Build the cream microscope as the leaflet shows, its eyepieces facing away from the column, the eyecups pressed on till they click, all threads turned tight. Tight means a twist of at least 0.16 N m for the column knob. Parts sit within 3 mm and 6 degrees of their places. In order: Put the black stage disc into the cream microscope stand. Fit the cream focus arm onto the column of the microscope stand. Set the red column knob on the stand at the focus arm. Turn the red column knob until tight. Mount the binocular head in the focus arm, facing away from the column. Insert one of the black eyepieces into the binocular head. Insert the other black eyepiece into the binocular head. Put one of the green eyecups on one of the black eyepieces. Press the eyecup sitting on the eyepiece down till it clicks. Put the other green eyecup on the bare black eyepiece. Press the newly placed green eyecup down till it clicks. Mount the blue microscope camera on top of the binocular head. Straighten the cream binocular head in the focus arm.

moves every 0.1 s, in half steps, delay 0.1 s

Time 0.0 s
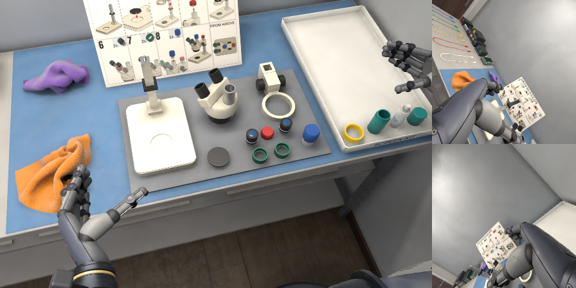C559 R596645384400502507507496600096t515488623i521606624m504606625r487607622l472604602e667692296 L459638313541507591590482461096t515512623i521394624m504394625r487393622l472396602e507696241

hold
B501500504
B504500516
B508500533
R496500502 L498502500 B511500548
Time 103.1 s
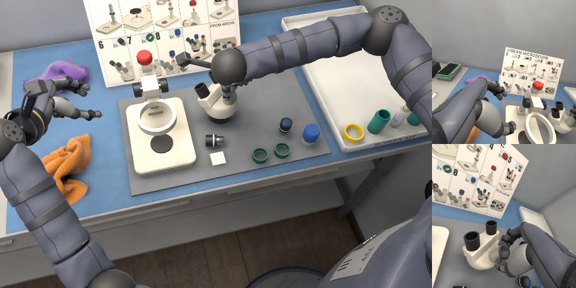C559 R511686401500600500526500596024t515526624i524565625m506565625r490540563l479539557e583628391 L435658369563567539553500415056t515488624i524418625m507418625r490460566l479461559e457669274

R500500500500496500500t502519495i499490498m500490497r500500497l501501497
R502500500500490500500i499490497
R502500502500482500500t501518495r500500497l500500498
R501500506500472500500r500500497l500500498
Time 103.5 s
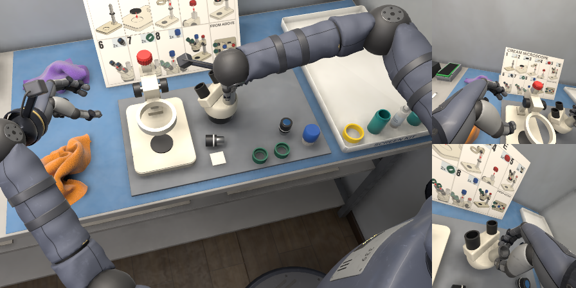C559 R511686401500600500519500598024t517525624i524564625m506564625r491540560l479540555e585628392 L435658369563567539553500415056t515488624i524418625m507418625r490460566l479461559e457669274

R503500508500466500500
R503500508500462500500
R503500506500462500500t497519494m500492497r499501498l500501498
R501500508500462500500
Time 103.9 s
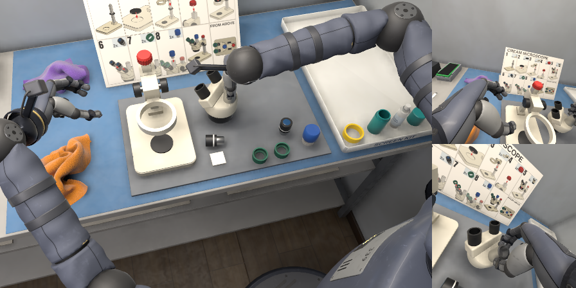C559 R512686402500600500493500600024t519525624i524565625m506564625r490540558l479540553e593627394 L435658369563567539553500415056t515488624i524418625m507418625r490460566l479461559e458669274

R501500508500462500500e537492508
R501500508500462500500t494519494r500501499l500501499
R501500508500462500500
R501500506500462500500
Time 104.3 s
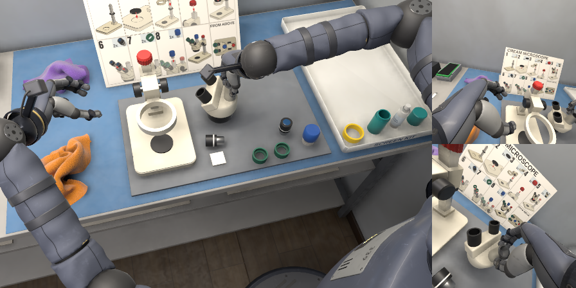C559 R512686404500600500465500594024t517525624i524564625m506564625r490542556l478541551e600627395 L435658369563567539553500415056t515488624i524418625m507418625r490460566l479461559e458669274

R499500508500462502500t495519495r500502499
R499500508500462502500
R499500506500464500500
R497500506500464500500
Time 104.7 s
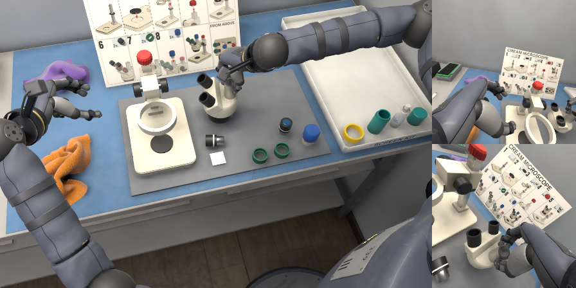C559 R512686406500600500441500581024t516525624i524564625m506564625r490543556l478541551e607628396 L435658369563567539553500415056t515488624i524418625m507418625r490460566l479461559e458669274

R497500508500462500500e526494501
R497500508500462500500
R497500508500462500500
R495500506498462500500t495519495i498491498
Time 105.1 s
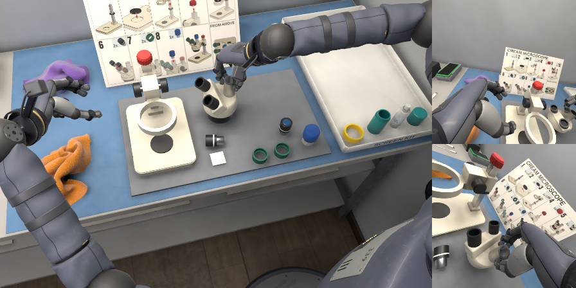C559 R511686407500600500421500561024t515525624i524564625m506565625r490543556l478541551e611627396 L435658369563567539553500415056t515488624i524418625m507418625r490460566l479461559e458669274

R495500506500462500500
R495500506500462502500
R495500506500462502500
R493500505500462500500
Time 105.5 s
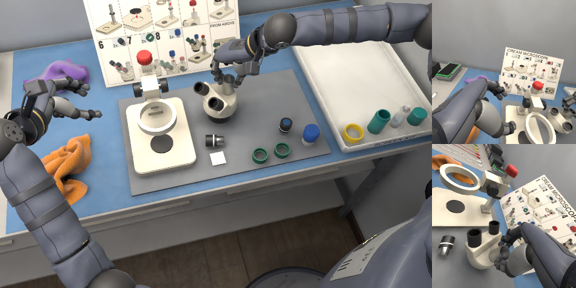C559 R510686409500600500407500537024t515525625i524564626m506565626r490543556l478541551e613629396 L435658369563567539553500415056t515488624i524418625m507418625r490460566l479461559e458669274

R494500503500462500500
R494500503500462500500
R494500503500462500500
R492500503500462500500
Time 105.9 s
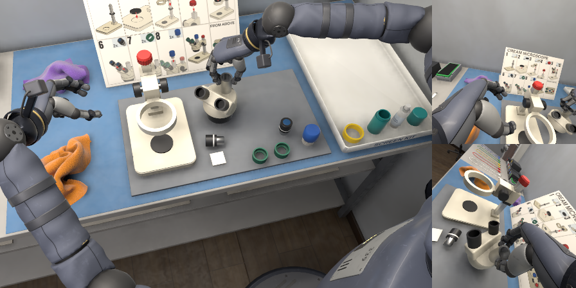C559 R509686409500600500401500510024t514525625i523564626m506565626r490543556l478541551e611632396 L435658369563567539553500415056t515488624i524418625m507418625r490460566l479461559e458669274

R492500501500462500500e478512500
R494500501500460500500e480510498
R494500501502460500500
R492500499502462500500
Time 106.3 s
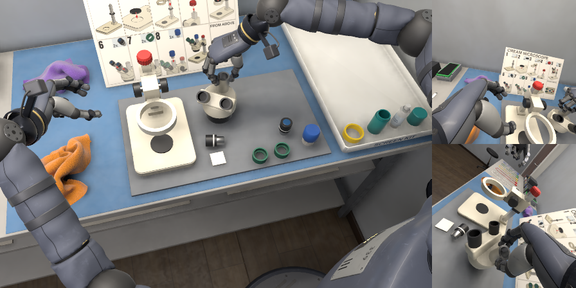C559 R507686410500600500402500482024t514525625i523564626m506565626r490543556l478541551e606635396 L435658369563567539553500415056t515488624i524418625m507418625r490460566l479461559e458668274

R492500499500462500500
R494500499500462500500
R494500499500468500500
R496500500500476500500
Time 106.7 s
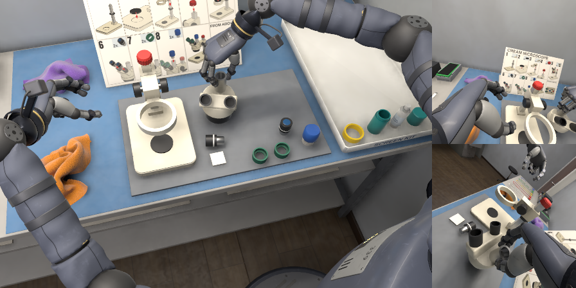C559 R505686410500600500410500457024t514525625i524564626m506565626r490543556l478541551e599637395 L435658369563567539553500415056t515488624i524418625m507418625r490460566l479461559e458668274

R498500500500486500500
R498500500500494500500
hold
hold
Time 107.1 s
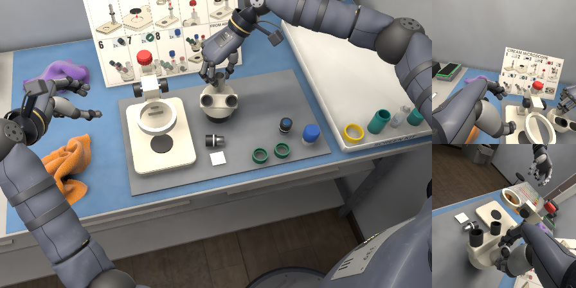C559 R505686410500600500413499451023t514525625i524563625m506565626r490543556l478541551e597638395 L435658369563567539553500415056t515488624i524418625m507418625r490460566l479461559e458668274

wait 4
R500502500
hold
hold
Rt498514496i499494498m500493497 Lt500501500i500499500m500499500
Rt499505499i500498499m500497499
Rt500499500i500501500m500501500
Rt500498500i500502500m500502500 Lt500501500
R500500500t500497500i500504500m500503500
Rt500496500i500505500m500504500
Rt501490500i500513500m500511500r500498504l500500503
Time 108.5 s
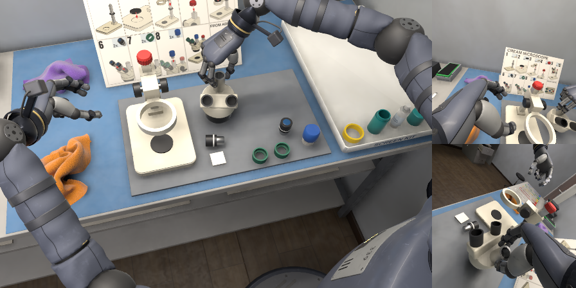C559 R505686410500600500413500451030t514522625i524566625m506568626r490543556l478541551e597638395 L435658369563567539553500415058t515489624i524417625m507417625r490460566l479461559e458668274

Rt501488500i500516500m500515500l500499503
Rt501491500r500498507l501498506
Rr500500504l500499504
Rr500500502l500500503
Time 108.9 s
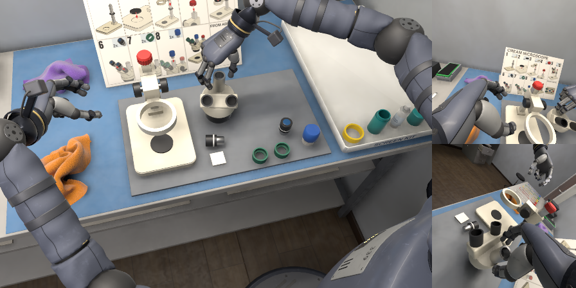C559 R505686410500600500413500451057t515511625i524582625m506583626r490541561l479540556e597638395 L435658369563567539553500415058t515489624i524417625m507417625r490460566l479461559e458668274

Rm501500499r500500502l500500502
hold
R500498500r500500502
Rt500501500r500500502l500500501
R500494500
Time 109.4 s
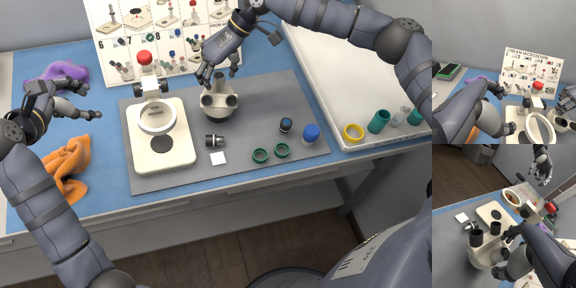C559 R505685410500600500413500451058t515510625i524583625m507583625r490541565l478540558e597638395 L435658369563567539553500415058t515489624i524417625m507417625r490460566l479461559e458668274

R500490500r500499501 L502500500
R500480498 L510498503502502504500
R500470498l501499501 L521498506503502510500
R504464498500504502500 L541496510506504519500
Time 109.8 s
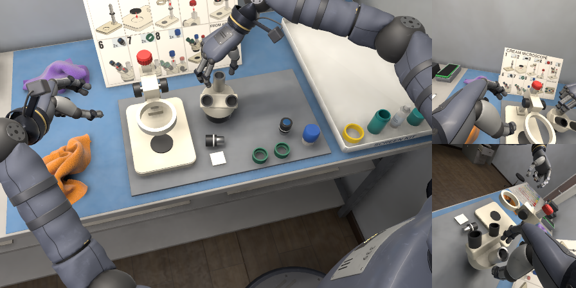C559 R505681410500600500413500451058t515510625i524583625m507583625r490540566l478539559e597636395 L437658370561568540552503415058t515489624i524417625m507417625r490460566l479461559e458669274

R506466499497508506500e522486504 L559494514507506525500
R513480495493516511500e544492507 L570492520511508529500
R517494494490522517500e562508507 L576492522511508531500
R521502492488526521500 L578494522511508531500
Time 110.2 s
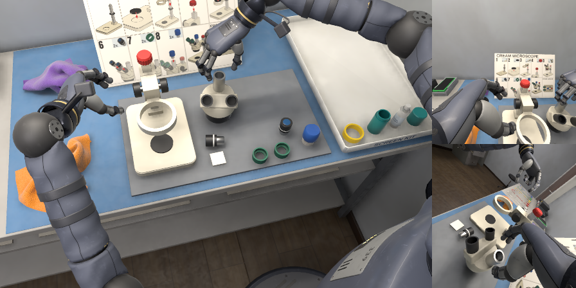C559 R507677409492600496408491461058t515510625i524583625m507583625r490540566l479539560e605635396 L451657374548577542545520413058t515489624i524417625m507417625r490460566l479461559e461675274

R521506490488528521500 L578496522513510532500
R521508488488528521500 L578504520513510532500
R519508488486528523500 L576516520513508534500
R521508490486528523500 L576532520513508534500
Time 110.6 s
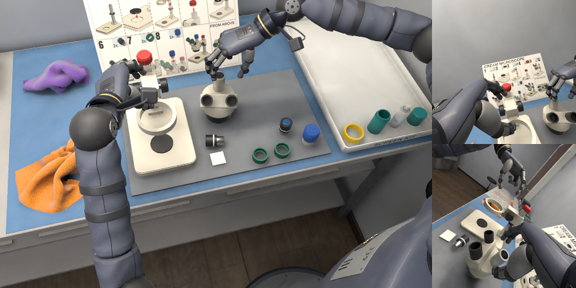C559 R510678406474596490405473483058t515510625i524583625m507583625r490540566l479539560e621640395 L467658379531583547532537413058t515489624i524417625m507417625r490460566l479461559e466681274

R521508490488530521500 L578546520511510531500
R521510488488530521500 L576552520511510531500
R519510488488528523500 L576554522513508532500
R519510490488528523500 L574556522513508532500
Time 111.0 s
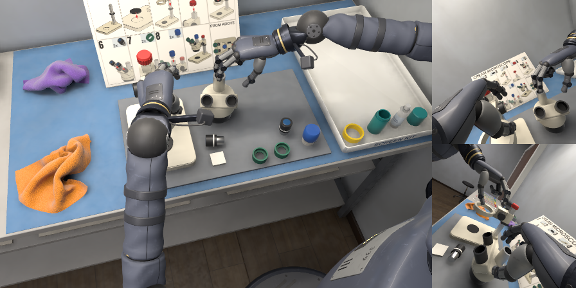C559 R514680404456589489410457507058t515510625i524583625m507583625r490540566l479539560e634643392 L484669383514584553515551415058t515489624i524417625m507417625r490460566l479461559e473689273

R519510490488528521500e541488488 L570554522511508529500
R517508490490522517500 L548544519508506521500
R511504491493516513500 L527534515505502511500
R507506491493514509500 L517528514503502506500
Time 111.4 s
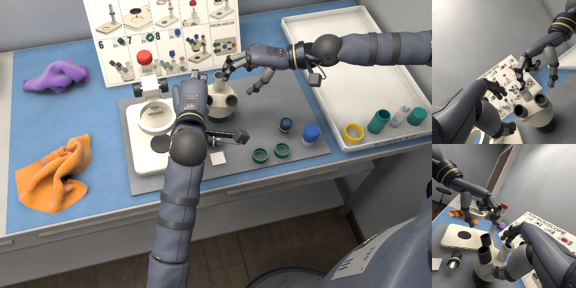C559 R518681402443582491419447525058t515510625i524583625m507583625r490540566l479539560e642640390 L494679388502582558503558418058t515489624i524417625m507417625r490460566l479461559e480695273

R507504491493514509500 L514526516501502506500
R513506493491516511500 L510522515502502504500
R515506496490518515500 L507518511e500500502
R513508493492520515500e524576464 L501516508500500502500e494496501
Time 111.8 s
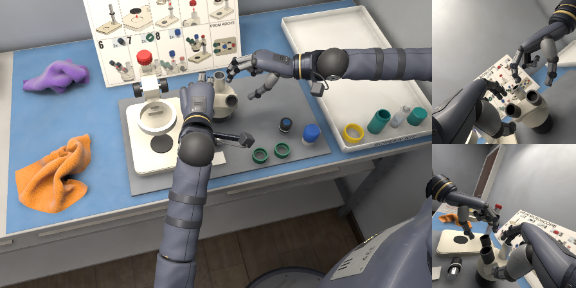C559 R519682400435576493428442538058t515510625i524583625m507583625r490540566l479539560e647654385 L497684391501581559500559419058t515489624i524417625m507417625r490460566l479461559e482696273

R513508489490524517500e523580456 L497508506e496496502
R515508488490526519500e520592444
R519510488488528521500e515604431
R519510488488530523500e509608418
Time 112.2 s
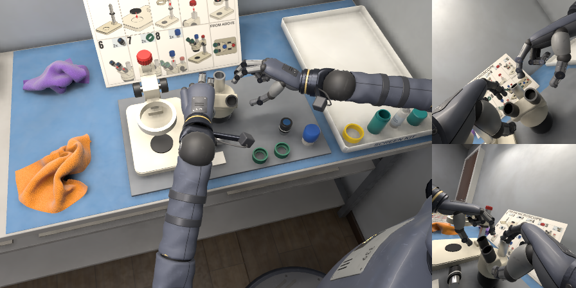C559 R522683398425566501445437554058t515510625i524583625m507583625r490540566l479539560e651673374 L496685392500581559500559419058t515489624i524417625m507417625r490460566l479461559e481695273

R519510488488530523500e500606407
R517510488488530521500
R518512486488530521500
R518512486488530521500
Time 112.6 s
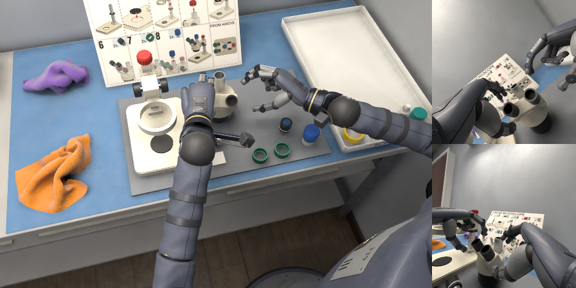C559 R526685396416553513470436570058t515510625i524583625m507583625r490540566l479539560e649695352 L496685392500581559500559419058t515489624i524417625m507417625r490460566l479461559e481695273

R516512486488528521500
R511512487488528521500
R499514492490524517500
R484518498493516513500
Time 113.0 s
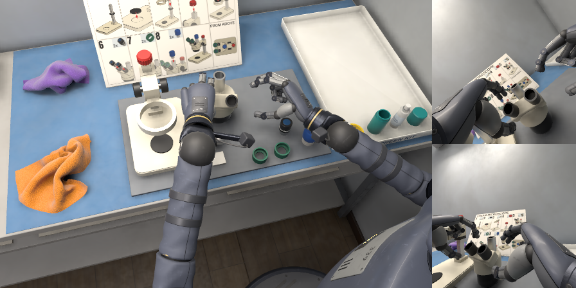C559 R529687394413543526494440580058t515510625i524583625m507583625r490540566l479539560e639709327 L497685392500581559500559419058t515489624i524417625m507417625r490460566l479461559e481695273

R475516505497510508500
R475514507
R483508504
hold
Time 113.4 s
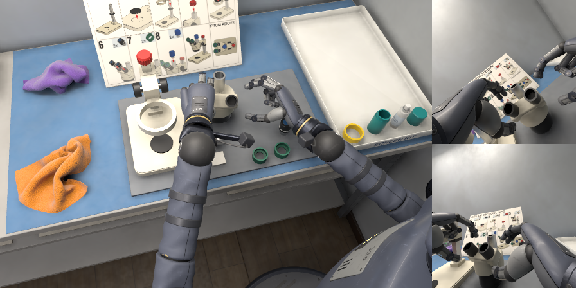C559 R524690395413540529500441581058t515510625i524583625m507583625r490540566l479539560e630712321 L496685392500581559500559419058t515489624i524417625m507417625r490460566l479461559e481695273

hold
R494502501 L502506504
R485506504498500500500 L501514508
R477510508 L499524514
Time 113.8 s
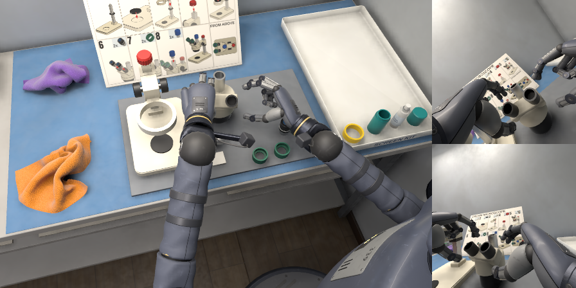C559 R522691396413540529500441581058t515510625i524583625m507583625r490540566l479539560e628713322 L497686392500581559500559419058t515489624i524417625m507417625r490460566l479461559e482696274

R473512509 L498528520
R471514511 L500528520
R471514509 L500526518
R477510506 L501520514
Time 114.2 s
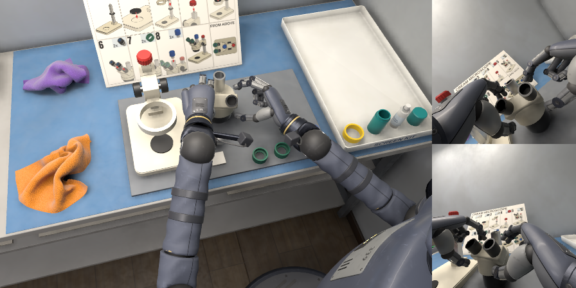C559 R516694398413540529500441581058t515510625i524583625m507583625r490540566l479539560e622714322 L497693397500581559500559419058t515489624i524417625m507417625r490460566l479461559e484696275

R485506504 L501514510
hold
R498500500
hold
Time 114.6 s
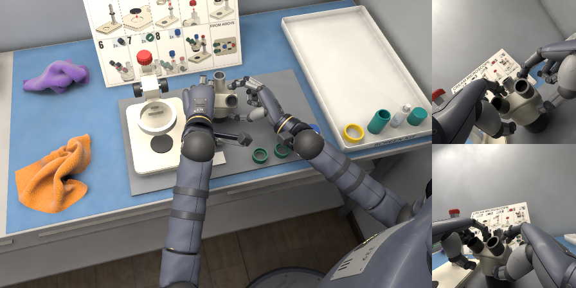C559 R514695398413540529500441581058t515510625i524583625m507583625r490540566l479539560e620714322 L497694398500581559500559419058t515489624i524417625m507417625r490460566l479461559e484696276

hold
Rt500504499i500496500m500496500 Lt500496500i500504500m500504500
Rt500511499i500488500m500488500 Lt500488500i500512500m500512500
Rt500511500i500488500 L500500500t500488500i500512500m500512500
Rt500511500i500488500m500488500 Lt500489500i500512500m500512500
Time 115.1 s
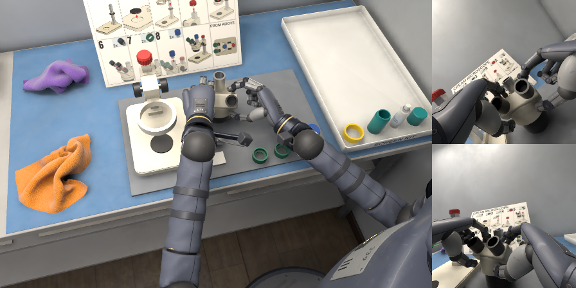C559 R514695398413540529500441581039t515519624i524573625m507574625r490540566l479539560e620714322 L497694398500581559500559419039t515480625i524427625m507427625r490460566l479461559e484696276

Rt500509500i500495500m500494500 Lt500490500i500505500m500502500
Rt500504499m500498499l500500499 Lt501492498i499504499m499505498
Rt502520494i498489497m499491496r500501498l500500498 Lt503476493i498512497m499512495r500500497l500500498
Rt504534487i497482494m499484493r500500497l501500497 Lt504463485i497520494m499520492l501500497
Rt504538485i497479493m499481493r500500497 Lt504462484i498520493r500500497
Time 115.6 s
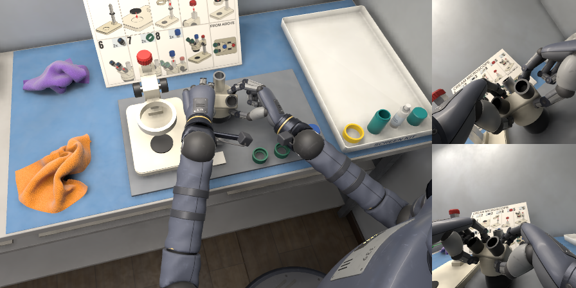C559 R514695399413540529500441581033t515523624i524571626m506571625r490540565l479539559e620714322 L497694398500581559500559419033t515476624i524429625m506429625r490460564l478461558e484696276

Rt504539484i498477492m499479492r500500497l501500497 Lt504460483i498523493m499522491r500500497l501499497
Ri498477493r500500497
Rr500500497l500500497 Lr500500497l500500498
Rr500500497 Lr500500497l500500498
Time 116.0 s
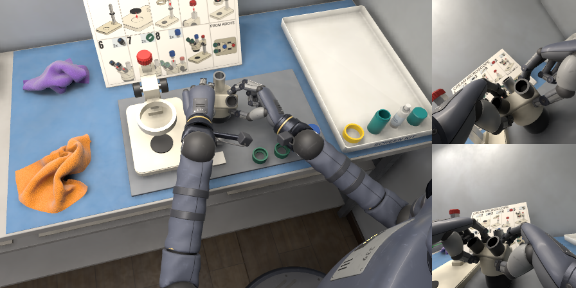C559 R514695398413540529500441581031t515524624i524570625m506570625r491540561l480539555e620714322 L497694398500581559500559419032t515476624i524430625m507429625r490460561l479460555e484696276

hold
R500494500m499480492r499501498l500501498 L500494500r500499498l500499498
R500486500 L500486500
R500464500e507496527 L500464500
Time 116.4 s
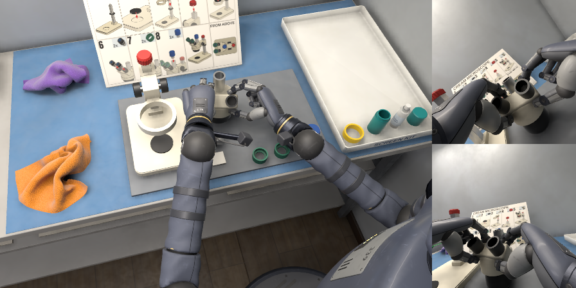C559 R514695399413541529500442581031t515523624i524569625m506570625r490540558l479539553e620714323 L497694398500581558500558419032t515476624i524430625m507430625r490459558l479460553e484696276

R500440498r500501498l500501499 L500440498502500500500r499499499l500499499
R497420494 L495420491e460462514
R489408487502498500500 L488406485502498500500e450454513
R476402479502494500500t505540483i498479493m499482493r500502499l500501499 L474402475502494500500r500499499e457460509
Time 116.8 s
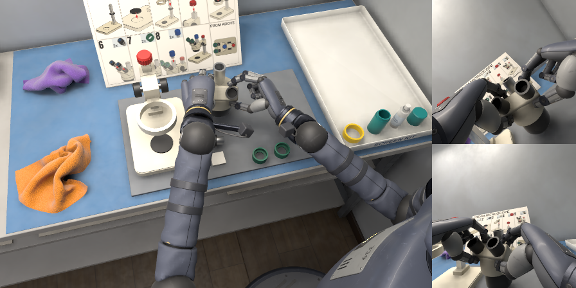C559 R513681398413540529500442581031t515523624i524569625m506569625r490541556l478541551e619712333 L496681397500581559500559419032t515476624i524430625m507430625r490458557l478458552e477689279

R469402475500492500500 L467402468502492500500
R463402470500492500500 L462402464500492500500
R459406467502492500500 L458406461500492500500
R452426463502490500500e439476546 L453424455502492500500
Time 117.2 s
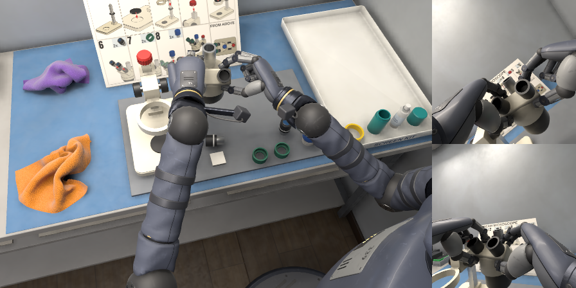C559 R506661393412541524495442581031t515523624i524569625m506569625r490543556l478541551e606708345 L488661391497581559505559419032t515476624i524430625m507430625r490458556l478458551e470681280

R444448456502488502500e456468554 L445448448502490500500
R437474451502486502500e468468553 L438474441502488500500
R431494448502486500500e471472543 L432494438502486500500
R429504446502486500500e469474531 L430504436502486500500
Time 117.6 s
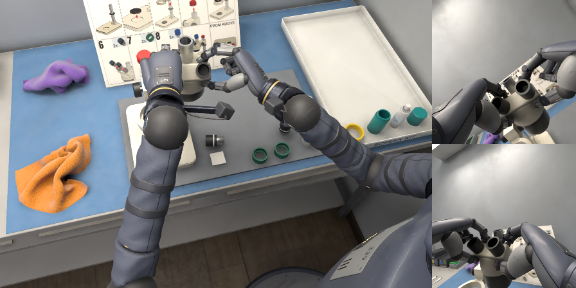C559 R493652383410540516488441580031t515523624i524569625m506569625r490543556l478541551e598702355 L475652380492580559512560421032t515477624i524430625m507430625r490458556l478458551e463679271

R433504449502486500500e469472529 L434504439502486502500
R450504460500488500500e474478521 L451502453500490502500
R468502477e484486516 L469500471500494500500
R487500489500496502500e493490511 L487500487500496500500
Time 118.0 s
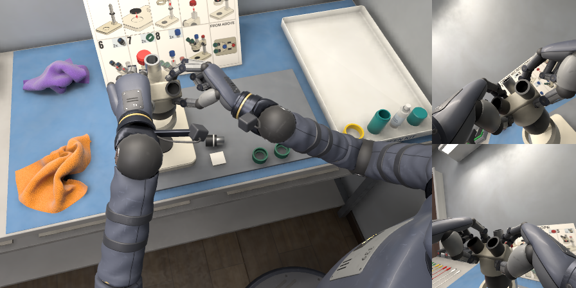C559 R479654373409540509481441578031t515523624i524569625m505569625r490543556l478541551e592697360 L462653368486580558519560422032t515477624i524430625m507430625r490458556l478458551e460680261

hold
hold
hold
hold
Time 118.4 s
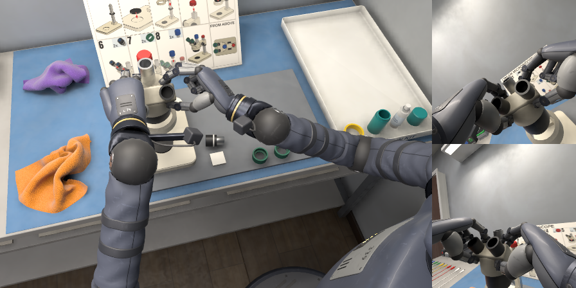C559 R478654372409540507481441578031t515523624i524569625m505569625r490543556l478541551e592697361 L461653368486580558520560422032t515477624i524430625m507430625r490458556l478458551e460680260

hold
R504496498
L502494496
L502494496
hold
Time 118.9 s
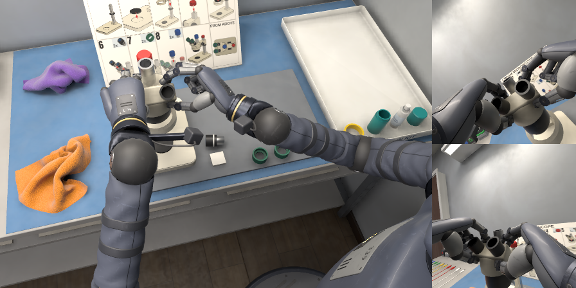C559 R478654372409540507481441578031t515523624i524569625m505569625r490543556l478541551e592697361 L461653368486580558520560422032t515477624i524430625m507430625r490458556l478458551e460680260

hold
R504500500502500500500 L502500498502500500500
R504502500502500498500 L502504498
R504506500 L502508498502500498500
R502510498 L500510498
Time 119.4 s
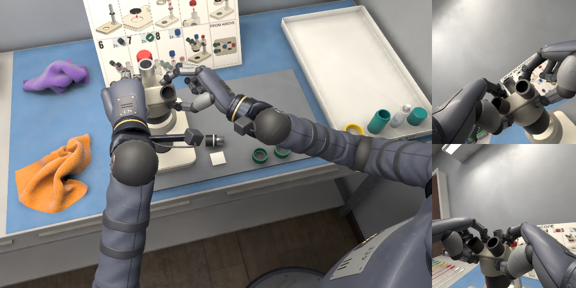C559 R478655373409541508480440578031t515523624i524569625m505569625r490543556l478541551e593697361 L461654368486580558520560423032t515477624i524430625m507430625r490458556l478458551e460681259

R502512498 L500512498
R502510498 L500510498
R504512498 L502512498t505459482m499520492
R504516498 L502516498
